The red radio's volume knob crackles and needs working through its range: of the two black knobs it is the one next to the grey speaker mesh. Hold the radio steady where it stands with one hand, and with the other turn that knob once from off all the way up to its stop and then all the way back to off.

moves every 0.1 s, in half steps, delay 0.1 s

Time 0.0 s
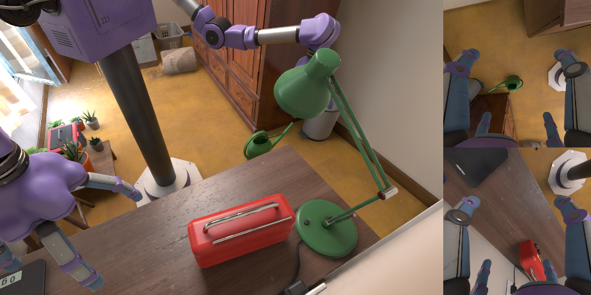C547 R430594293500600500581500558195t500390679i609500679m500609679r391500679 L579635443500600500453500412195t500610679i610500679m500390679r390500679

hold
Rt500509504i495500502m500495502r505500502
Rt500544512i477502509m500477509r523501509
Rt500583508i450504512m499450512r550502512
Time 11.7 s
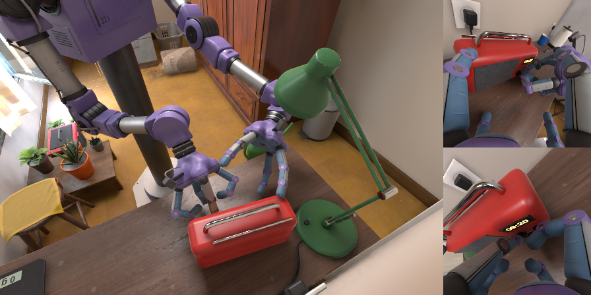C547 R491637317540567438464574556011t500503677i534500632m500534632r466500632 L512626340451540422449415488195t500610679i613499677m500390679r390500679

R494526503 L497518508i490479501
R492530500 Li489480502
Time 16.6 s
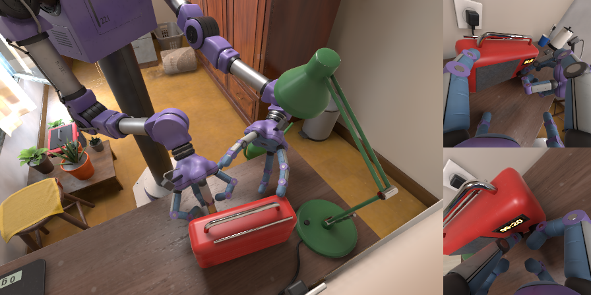C547 R489638317540566436465575556016t500499680i534500632m500534632r466500632 L513626340452540422450414487195t500610679i609500679m500390679r390500679

R509530506
R516530504t500504498
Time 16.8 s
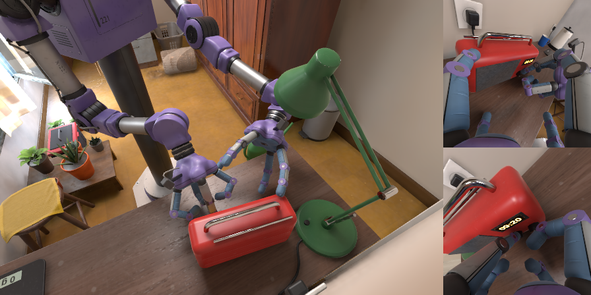C547 R489639318540565436466576556019t500496681i534500632m500534632r466500632 L513626340452540422450414487195t500610679i609500679m500390679r390500679

R520530503t500506497
R521532504t500507496
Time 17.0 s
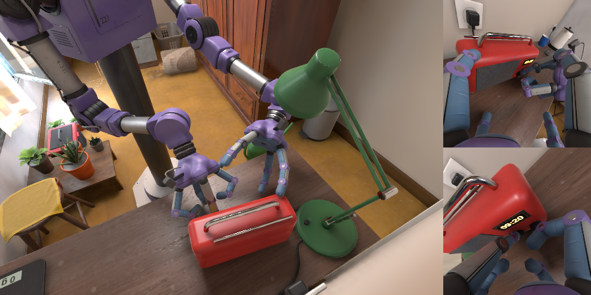C547 R491639318540565436466576556019t500495681i534500632m500534632r466500632 L513626340452540422450414487195t500610679i609500679m500390679r390500679

R518534501 Li485482503
R513526499t500509495
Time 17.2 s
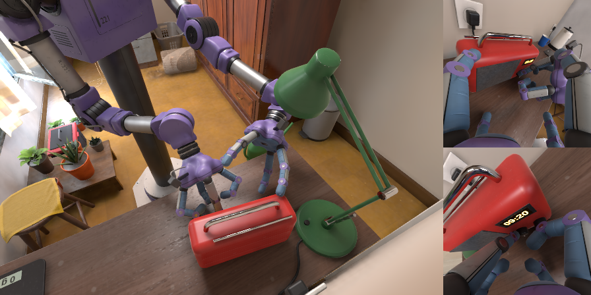C547 R493641319540566436466575556020t500495681i534500632m500534632r466500632 L513626340452540422450414487195t500610679i608501679m500390679r390500679

R508504494t500510494
R506478491 L492518509
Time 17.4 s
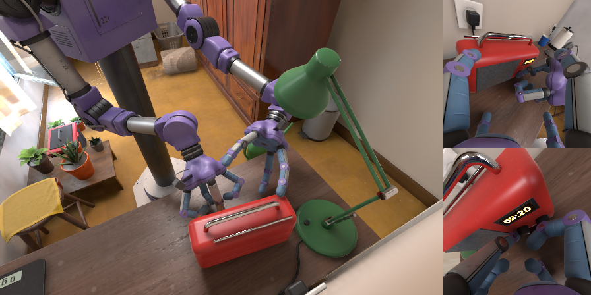C547 R495642319540566437465575556018t500497680i534500632m500534632r466500632 L513626340452540422450414487195t500610679i609501679m500390679r390500679

R496464493t500508495 Li485481504
R483464494t500505497 L492518509
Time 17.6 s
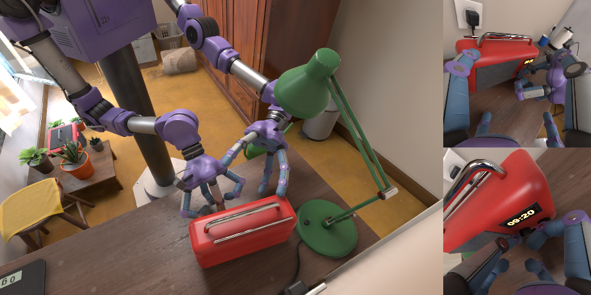C547 R495639318539567437465575557011t500504676i534500632m500534632r466500632 L513626340452540422450414487195t500610679i610500678m500390679r390500679

R475482492t500497502
R472502489t500495504
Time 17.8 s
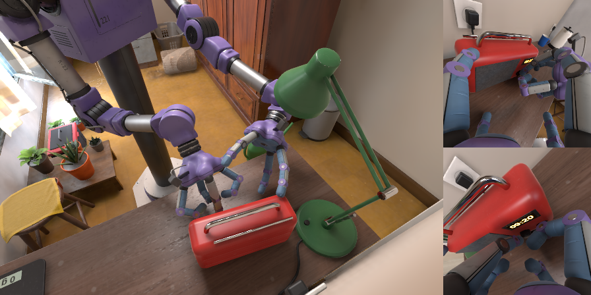C547 R493636318540567437465575557008t500506674i534500632m500534632r466500632 L513626340452540422450414487195t500610679i611500678m500390679r390500679

R480520494t500494504
R492528500
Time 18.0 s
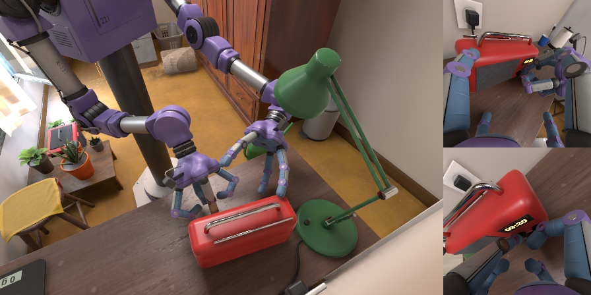C547 R490637317540567437465575557013t500502678i534500632m500534632r466500632 L513626340452540422450414487195t500610679i611500679m500390679r390500679

R499530504
R501530507 Li483481504
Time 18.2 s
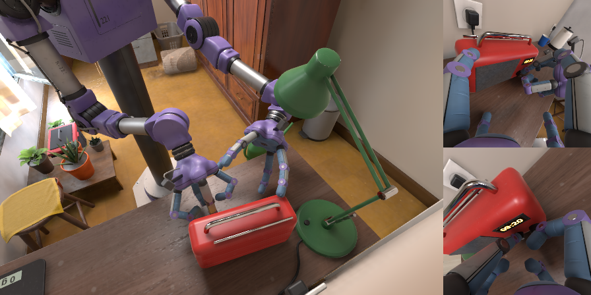C547 R489638317540566436465575556015t500499679i534500632m500534632r466500632 L513626340452540422450414487195t500610679i611500679m500390679r390500679

R509530506
R516530504t500504498
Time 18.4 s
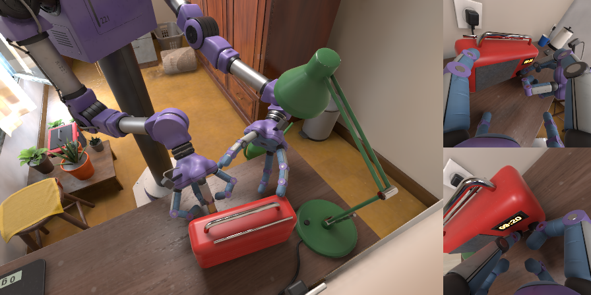C547 R489639318540565436466576556019t500496681i534500632m500534632r466500632 L513626340452540422450414487195t500610679i610500679m500390679r390500679

R518530501t500506497
R520532503t500507496 Li483481503
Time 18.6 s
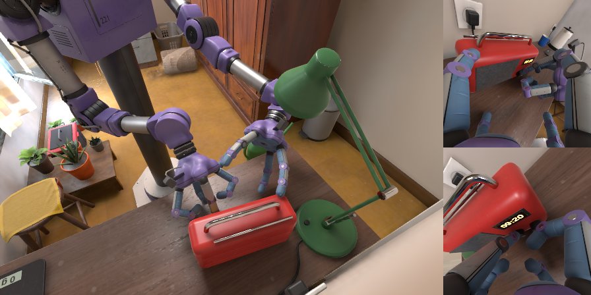C547 R491639319540565436466576555020t500495681i534500632m500534632r466500632 L513626340452540422450414487195t500610679i610500679m500390679r390500679

R517534500t500508495
R514528497t500510495
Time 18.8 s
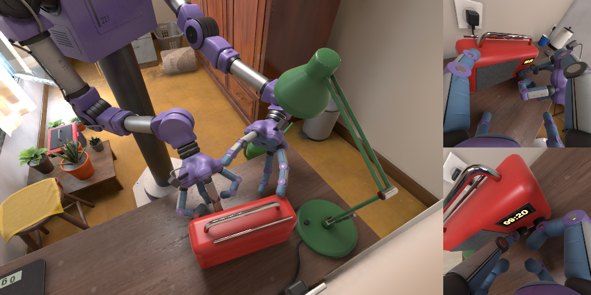C547 R493640319540566436466575556020t500495681i534500632m500534632r466500632 L513626340452540422450414487195t500610679i609500679m500390679r390500679

R508504494t500509495 L493520507
R506480491t500509495
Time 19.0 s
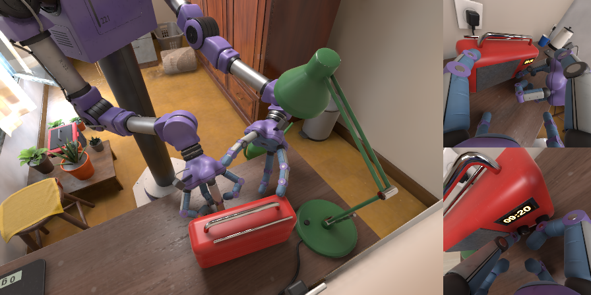C547 R495642319540566437465575556017t500498680i534500632m500534632r466500632 L513626340452540422450414487195t500610679i609500679m500390679r390500679

R496464493 Li484481503
R484464493
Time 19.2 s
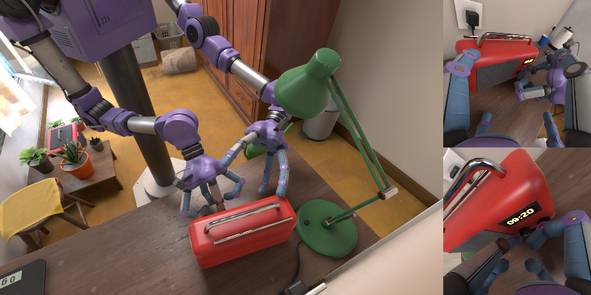C547 R495639318539567437465575557010t500504676i534500632m500534632r466500632 L513626340452540422450415487195t500610679i609500679m500390679r390500679

R477482492t500497502 L492518509
R476500490t500495503
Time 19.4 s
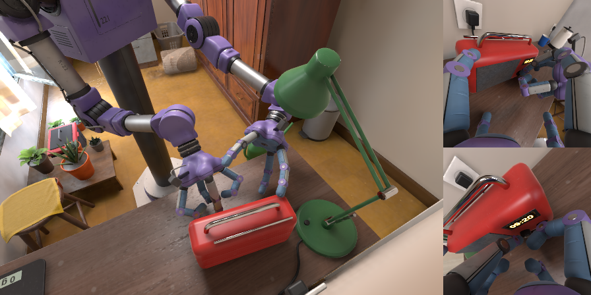C547 R493636318540567437465575556009t500505675i534500632m500534632r466500632 L513626340452540422450414487195t500610679i609500679m500390679r390500679

R484520496 Li485481503
R494530500
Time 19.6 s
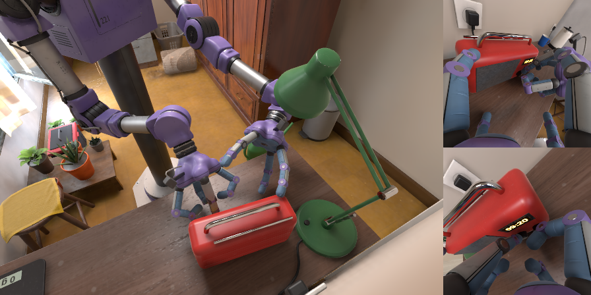C547 R490637317540567437465575557013t500502678i534500632m500534632r466500632 L513626340452540422450414487195t500610679i609500679m500390679r390500679

R501530504
R504530507 Li485481504
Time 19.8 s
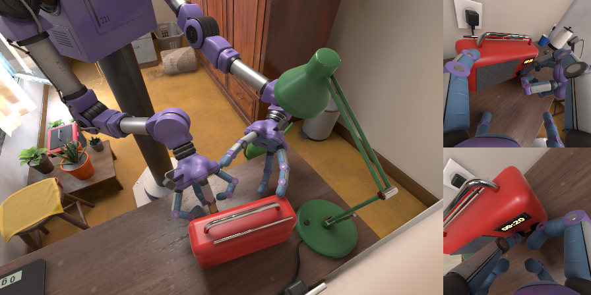C547 R490638317540566436465575556015t500500679i534500632m500534632r466500632 L513626340452540422450414487195t500610679i610500679m500390679r390500679

R511532506
R520534506
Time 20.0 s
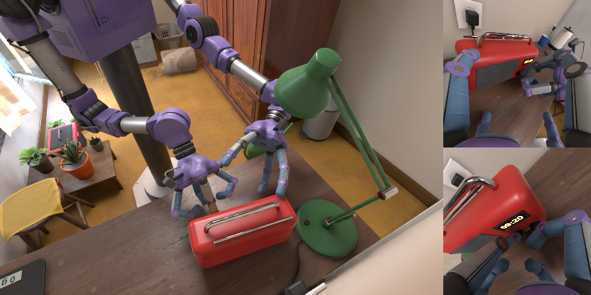C547 R490639318540565436466576556017t500497680i534500632m500534632r466500632 L513626340452540422450414487195t500610679i610500679m500390679r390500679

R525536506t500504498
R525534503t500506497
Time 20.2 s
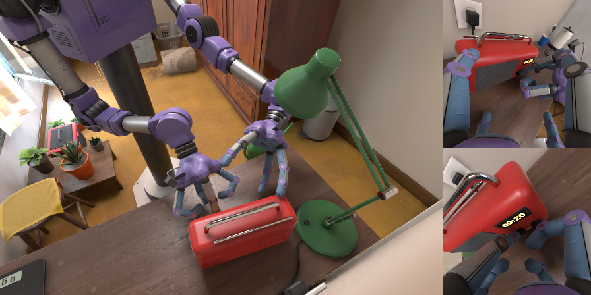C547 R492639319540565436466576555021t500494682i534500632m500534632r466500632 L513626340452540422450414487195t500610679i610500679m500390679r390500679

R517512497
R510484493t500509495 Li485480503
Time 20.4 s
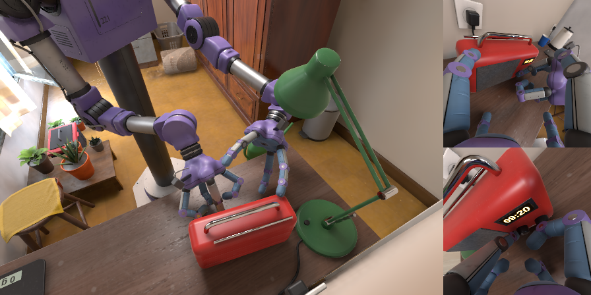C547 R495642319540566436465575556019t500495681i534500632m500534632r466500632 L513626340452540422450414487195t500610679i609500679m500390679r390500679

R499466493t500508496 L493518510
R487464496t500504498 L493518510
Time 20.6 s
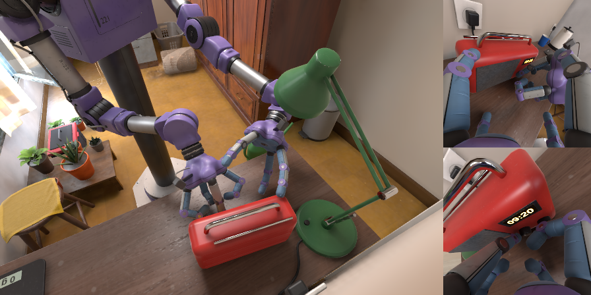C547 R495639318539567437465575556013t500501678i534500632m500534632r466500632 L513626340452540422450414487195t500610679i610500679m500390679r390500679

R477482517t500499501
R473500535t500497502
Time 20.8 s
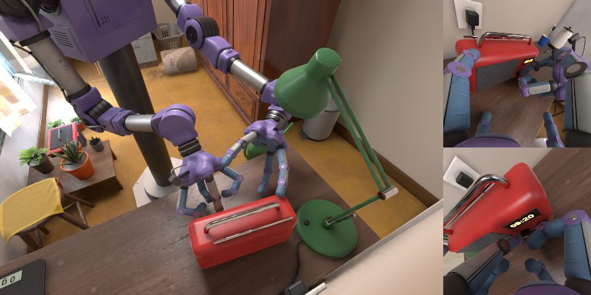C547 R493636318540567437465575556011t500504677i534500632m500534632r466500632 L513626340452540422450414487195t500610679i610500679m500390679r390500679

R482506530t500497502 Li485480503
hold
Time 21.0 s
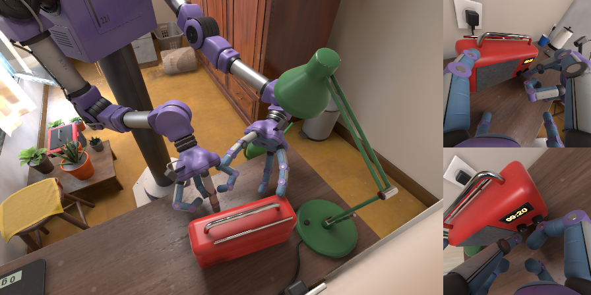C547 R490636323540567437465574557013t500501678i534500632m500534632r466500632 L513626340452540422450414487195t500610679i610500679m500390679r390500679

Rt500499500
Li485480502
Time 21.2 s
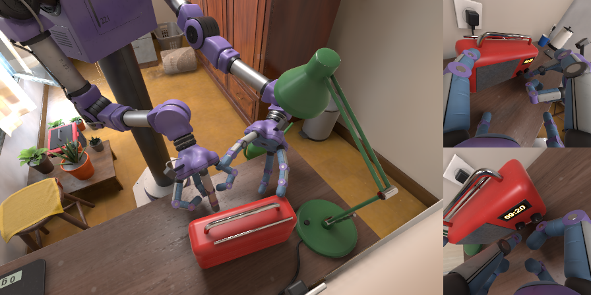C547 R490636323540567437465575557014t500500679i534500632m500534632r466500632 L513626340452540422450414487195t500610679i610500679m500390679r390500679

hold
hold
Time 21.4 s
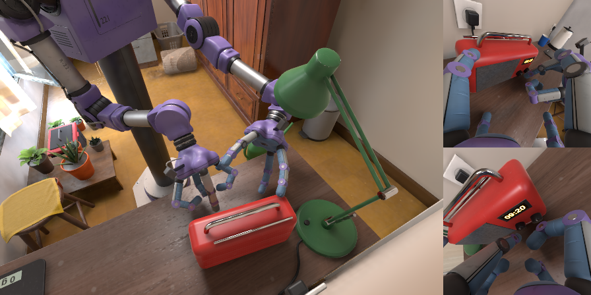C547 R490636323539567437465575557014t500500679i534500632m500534632r466500632 L513626340452540422450414487195t500610679i610500679m500390679r390500679

R497498508 L494508509506502511500
R493492516 L496494510500504514500
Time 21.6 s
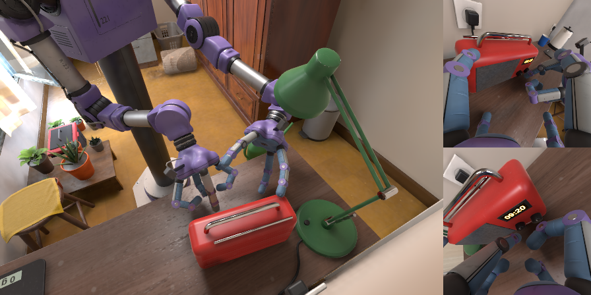C547 R490636323539567437465575557015t500500679i534500632m500534632r466500632 L513626340451540422450414488195t500610679i610500678m500390679r390500679

R489482517 L499480516493504516500
R484472513 L503468523490506516500i487485502
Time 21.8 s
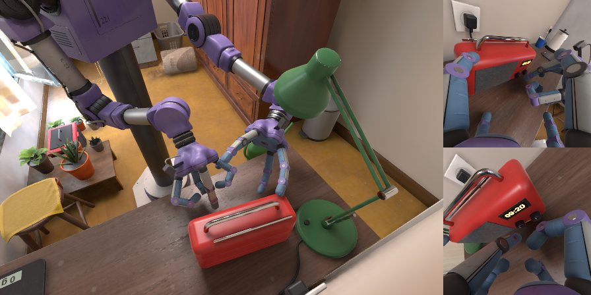C547 R489635325540567437465575557015t500500679i534500632m500534632r466500632 L513624341449536422452413492195t500610679i605492680m500390679r390500679

R480462506 L509466531490510513500i493492501
R480454497 L516462538489512511500i498499501
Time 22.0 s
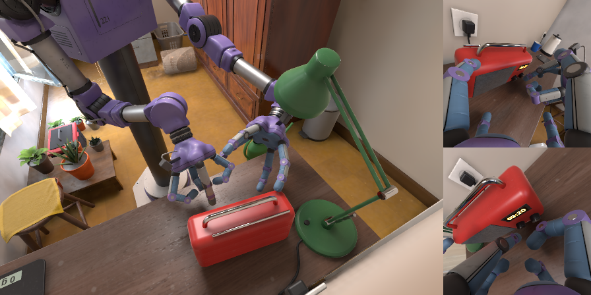C547 R487632327540567437465575557015t500500679i534500632m500534632r466500632 L513620343445530422456410497195t500610679i597482681m500390679r390500679

R482454490 L517468548492512509500i510513499
R486462489 L517474554493512507500i512517498
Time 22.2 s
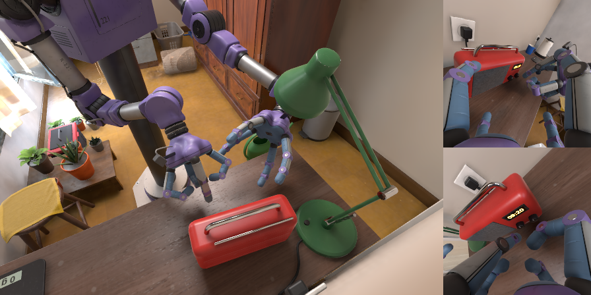C547 R485626326540567437465575557015t500500679i534500632m500534632r466500632 L515616348441525423458409503195t500610679i597482681m500390679r390500679

R491478492 L513486549496512504500i511514498
L511490537497510503500i506508498
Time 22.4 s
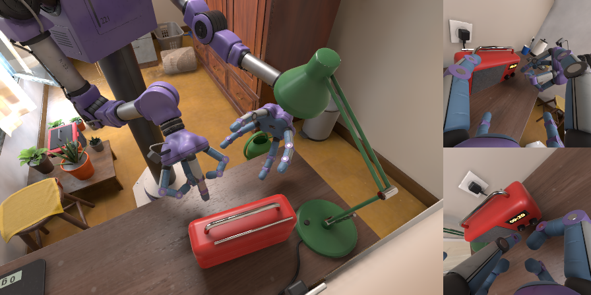C547 R483623325540567437465575556015t500500679i534500632m500534632r466500632 L516614353438522425460408506195t500610679i605495680m500390679r390500679

L504496521i503503499
hold
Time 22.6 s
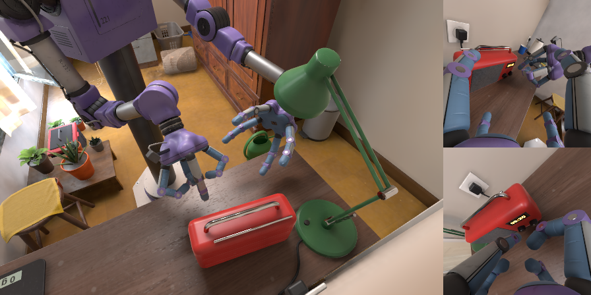C547 R483623325540567437465574557015t500500679i534500632m500534632r466500632 L517613357435521427461408508195t500610679i609499679m500390679r390500679

hold
hold
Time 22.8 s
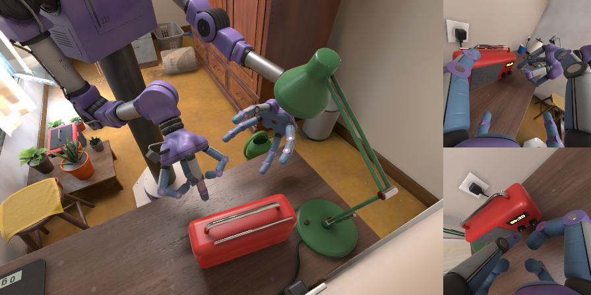C547 R483623325539567437465574557015t500500679i534500632m500534632r466500632 L517613357435521427461408508195t500610679i609500679m500390679r390500679

hold
L500498500
R499500501
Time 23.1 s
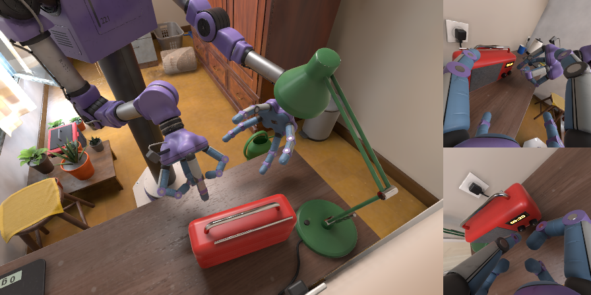C547 R483623325539567437465574557015t500500679i534500632m500534632r466500632 L517613357435521427461408508195t500610679i609500679m500390679r390500679

R500498503 L500500500
hold
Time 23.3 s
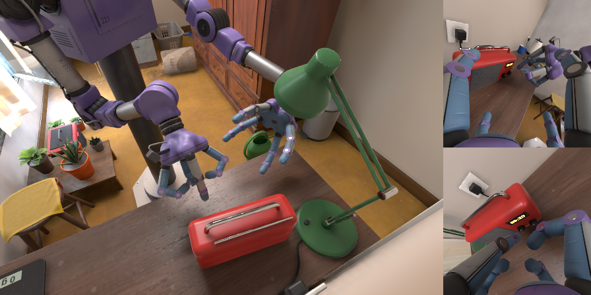C547 R483623325539567437465574557015t500500679i534500632m500534632r466500632 L517613357435521427461408508195t500610679i609500679m500390679r390500679

R500500500
hold
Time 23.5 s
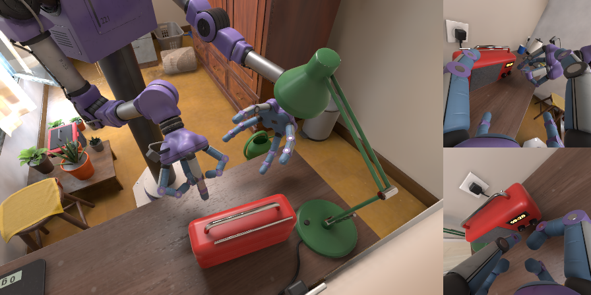C547 R483622325539567437465574557015t500500679i534500632m500534632r466500632 L517613357435521427461408508195t500610679i609500679m500390679r390500679

hold
Rt500495503i501500505m500501505r499500505
Rt500468511i511500525m500512525r489500525
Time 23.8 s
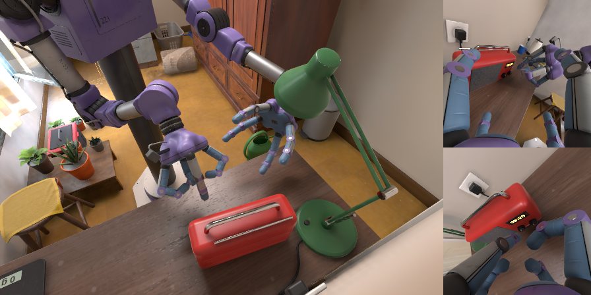C547 R483622325539567437465574557015t500500679i534500632m500534632r466500632 L517613357435521427461408508195t500610679i609500679m500390679r390500679

Rt500429511i540500544m500540544r460500544
Rt500414502i560500541m500560541r440500541
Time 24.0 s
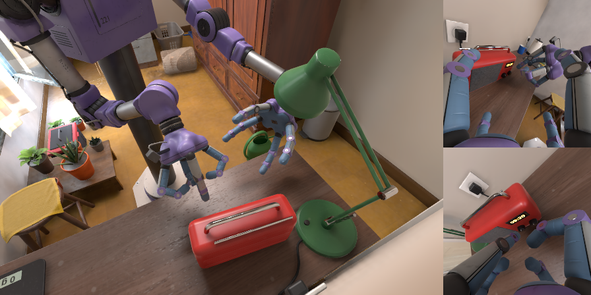C547 R483622325539567437465574557025t500491683i536500640m500536640r464500640 L517613357435521427461408508195t500610679i609500679m500390679r390500679

Rt500422489i558500522m500558522r442500522
hold
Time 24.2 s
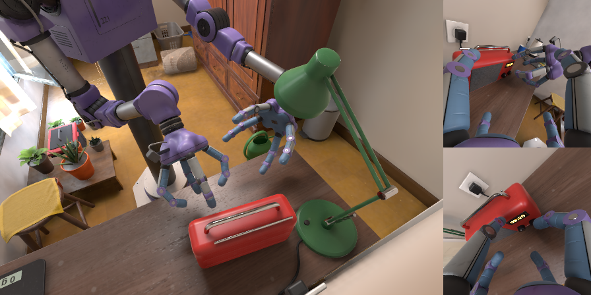C547 R483622325539567437465574557113t500436691i569500675m500569675r431500675 L517613357435521427461408508195t500610679i609500679m500390679r390500679

Ri520500498m500520498r480500498
hold
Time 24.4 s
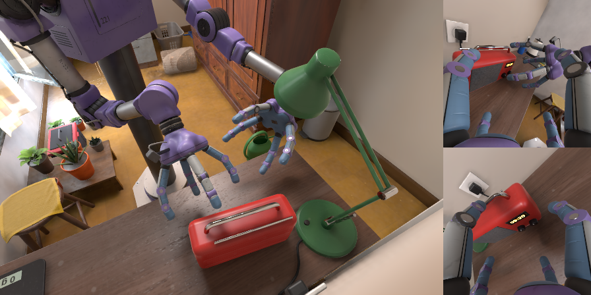C547 R483622325539567437465574557185t500396682i600500680m500600681r400500680 L517613357435521427461408508195t500610679i609500679m500390679r390500679

hold
hold
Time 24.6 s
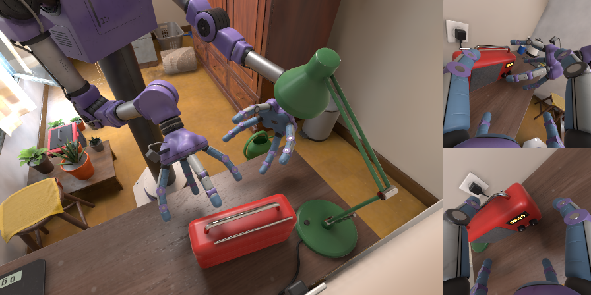C547 R483622325539567437465574557195t500391679i608500679m500608679r392500679 L517613357435521427461408508195t500610679i609500679m500390679r390500679

hold
hold
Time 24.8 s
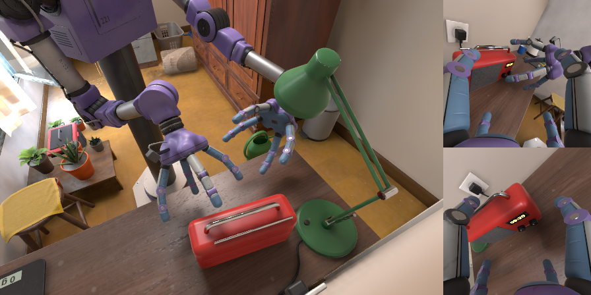C547 R483622325539567437465574557195t500390679i609500679m500609679r391500679 L517613357435521427461408508195t500610679i609500679m500390679r390500679

hold
hold
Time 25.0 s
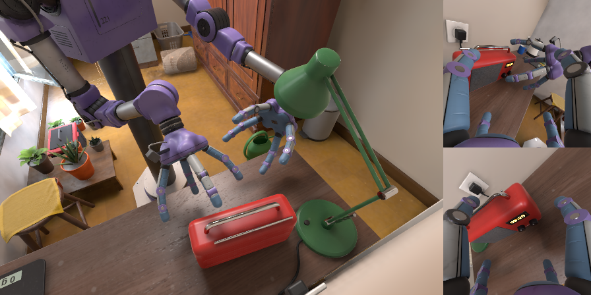C547 R483622325539567437465574557195t500390679i609500679m500610679r391500679 L517613357435521427461408508195t500610679i609500679m500390679r390500679

hold
hold
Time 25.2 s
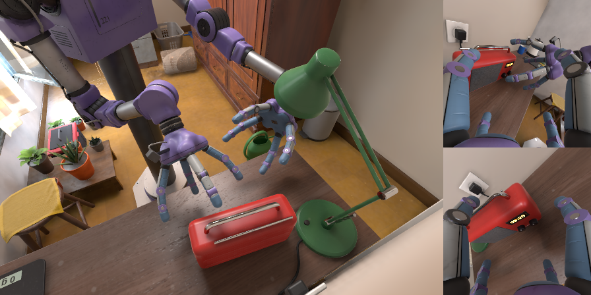C547 R483622325539567437465574557195t500390679i609500679m500610679r391500679 L517613357435521427461408508195t500610679i609500679m500390679r390500679

hold
hold
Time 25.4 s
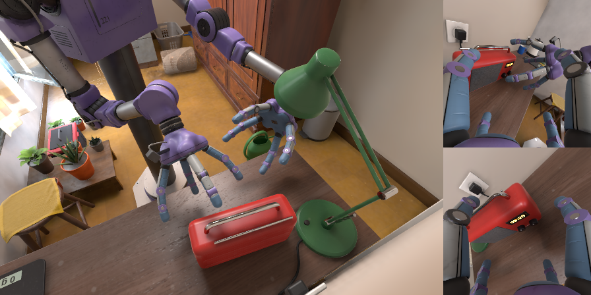C547 R483622325539567437465574557195t500390679i609500679m500610679r391500679 L517613357435521427461408508195t500610679i609500679m500390679r390500679

hold
hold
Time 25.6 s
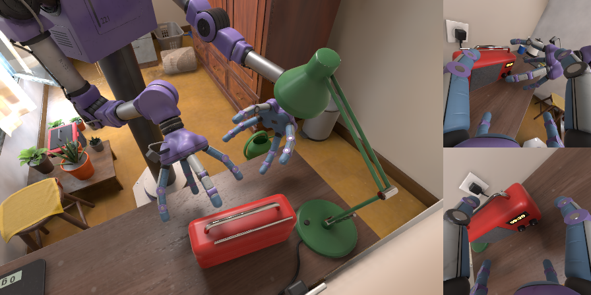C547 R483622325539567437465574557195t500390679i609500679m500610679r391500679 L517613357435521427461408508195t500610679i609500679m500390679r390500679

done
